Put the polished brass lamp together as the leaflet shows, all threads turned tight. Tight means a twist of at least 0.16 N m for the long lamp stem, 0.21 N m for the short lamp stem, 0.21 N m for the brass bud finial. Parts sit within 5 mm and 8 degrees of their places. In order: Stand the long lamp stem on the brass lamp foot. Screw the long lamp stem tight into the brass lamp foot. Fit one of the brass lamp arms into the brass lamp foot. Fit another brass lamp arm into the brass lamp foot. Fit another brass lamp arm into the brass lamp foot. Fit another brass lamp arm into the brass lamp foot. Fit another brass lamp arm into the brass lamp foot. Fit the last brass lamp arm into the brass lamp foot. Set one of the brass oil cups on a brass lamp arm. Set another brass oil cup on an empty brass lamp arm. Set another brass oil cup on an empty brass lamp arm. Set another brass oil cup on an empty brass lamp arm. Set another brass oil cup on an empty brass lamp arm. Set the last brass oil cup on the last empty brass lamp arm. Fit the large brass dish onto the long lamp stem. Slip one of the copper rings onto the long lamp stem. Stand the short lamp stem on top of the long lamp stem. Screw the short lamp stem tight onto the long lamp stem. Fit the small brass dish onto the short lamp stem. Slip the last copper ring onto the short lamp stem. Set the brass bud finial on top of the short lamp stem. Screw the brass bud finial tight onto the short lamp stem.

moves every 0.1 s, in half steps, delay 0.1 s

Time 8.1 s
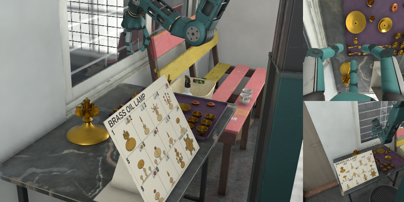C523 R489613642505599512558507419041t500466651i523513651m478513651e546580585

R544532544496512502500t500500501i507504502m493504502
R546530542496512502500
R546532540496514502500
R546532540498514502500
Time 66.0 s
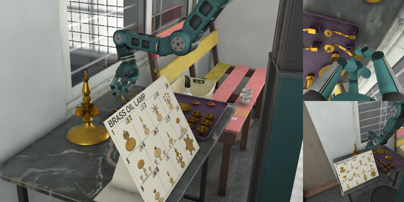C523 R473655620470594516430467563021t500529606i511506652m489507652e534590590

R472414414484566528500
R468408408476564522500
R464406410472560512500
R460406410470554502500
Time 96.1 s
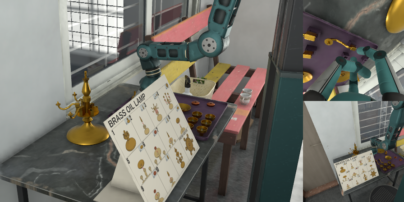C523 R496664606465593514415463536027t500529606i516509653m485509652e558586575

hold
hold
R502510500500502500500
R502520500
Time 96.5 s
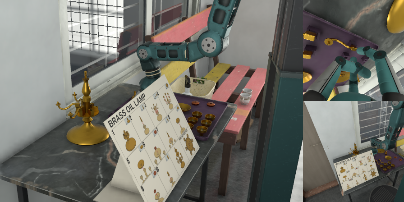C523 R496665606466593514415463536027t500530606i516509653m485509652e557586575

R500528500502502500500
R500530500
R500526500
R500518500
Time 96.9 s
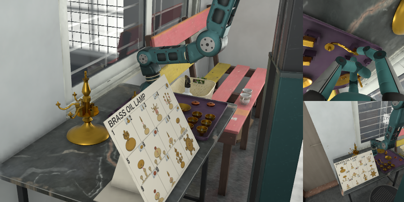C523 R497670606466593516415463537027t500530606i516509653m485509652e556586575

R500510500
hold
hold
hold
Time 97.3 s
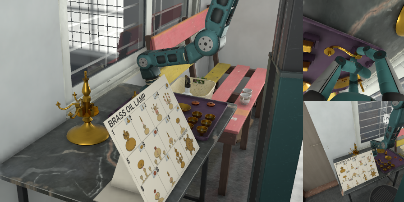C523 R497673606466593516415462537027t500530606i516509653m485509652e555586576

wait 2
Ri484490492m516491493
hold
Ri483490491m515491492
R502500500i482490488m517490489
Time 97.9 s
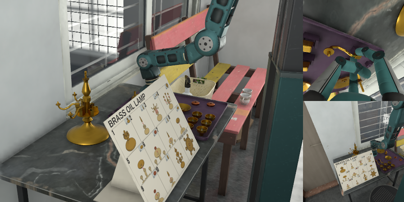C523 R496673606466593516415462537021t500530606i512507651m489507651e555586576

hold
hold
hold
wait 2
R502484500
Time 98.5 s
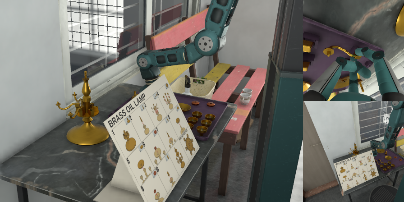C523 R496673606466593515415462537021t500530606i512507651m489506651e555586576

R498466500500496500500
R480446494498480498500
R458434488498458494500
R434436482498436490500
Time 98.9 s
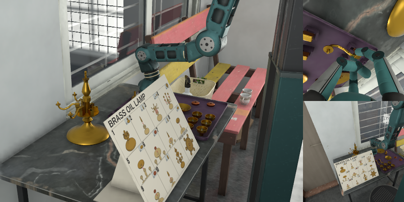C523 R494664605466593511411464528021t500529606i511506651m489507651e556586575

R418444476498422488500
R410446472498416490500
R410446470498414494500
R410444468498414498500
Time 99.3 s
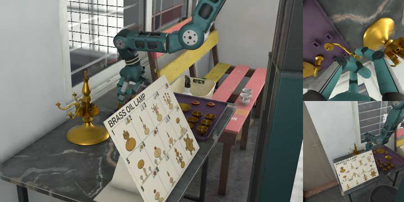C523 R477652599472596491408471474021t500530606i511506651m489507651e541581578

R412444468498414502500
R412446468498414504500
R418458470498420506500
R438488476500442506500
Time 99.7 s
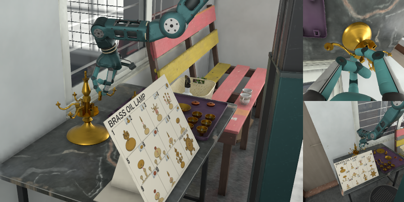C523 R458640592482595474442469425021t500530606i511506651m489507651e523572579

R464514486500466504500
R486516494500486502500
hold
hold
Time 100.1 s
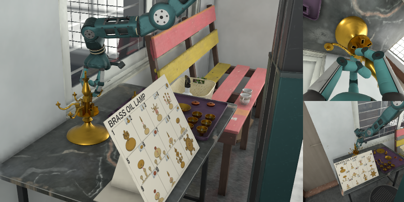C523 R451642589487595471461468414021t500530606i511506651m489507651e515565578

hold
R500500500500500500500
hold
R500496500506498498500
R500488498516496494500
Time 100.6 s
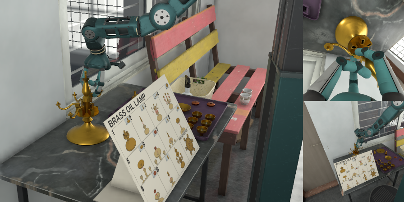C523 R451642589487595471461468414021t500530606i511506651m489507651e515565578

R498478496522498492500
R498472494522502490500
R498476494516502492500
R498488498
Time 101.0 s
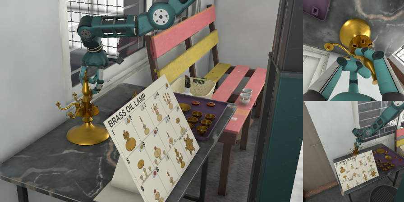C523 R451638589492598484461482410021t500529606i511506651m489507651e513564574

hold
hold
hold
hold
